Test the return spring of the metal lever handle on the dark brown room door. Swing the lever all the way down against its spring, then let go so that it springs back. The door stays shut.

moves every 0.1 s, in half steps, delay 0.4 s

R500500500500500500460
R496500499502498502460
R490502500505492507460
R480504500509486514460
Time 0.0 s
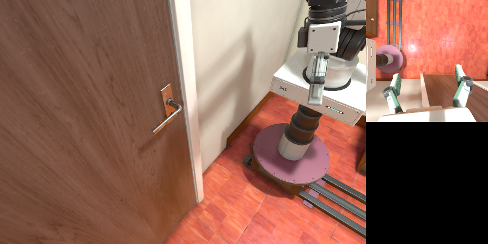C549 R570594349513596473453482414126e650515456

R471506502514480521460
R461506502517476526460
R453508500520472529460
R447508498522470531460
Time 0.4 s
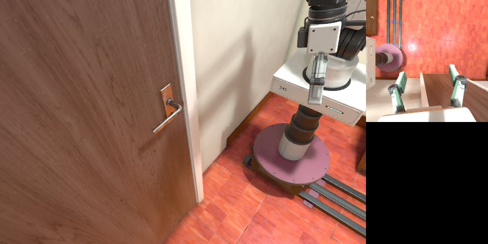C549 R569594349512596475455483413099e649515456

R443508500524470532460
R439508499523468534466
R437508498524468532500
R433508497526468532500
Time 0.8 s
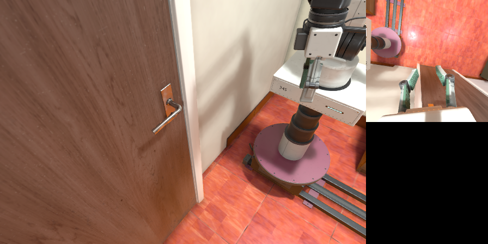C549 R563595349500599485470486406041e647515454

R431508497526468530500
R427506496528468531500
R423506495528468529500
R419508494531470527500
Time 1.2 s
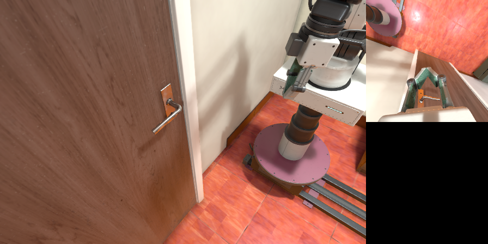C549 R553597348484599497489495401000e643515449

R417508494531470525500
R413508493533470526500
R409508494534470524500
R405510495536470522500
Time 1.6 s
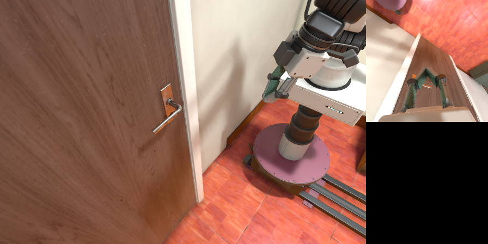C549 R541598348468594507507510401000e638515443

R401510494536470520500
R399512494539470517500
R397512494540472515500
R395514495541472511500
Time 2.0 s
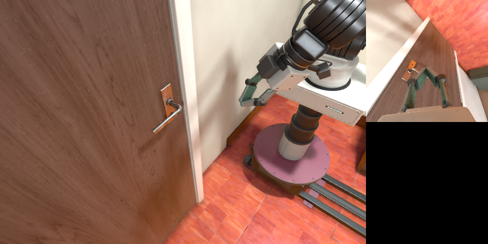C549 R527599347453586518521530407000e632516435

R394516497541474509500
R394518499544474506500
R395520501544474504500
R397524504544474497500
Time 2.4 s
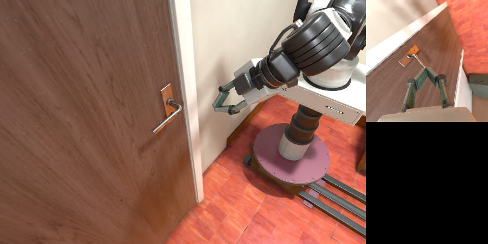C549 R510601346442577527532552420000e624519426

R402526509543474493500
R413530513539476490500
R427532515535476489500
R445528517529480488500
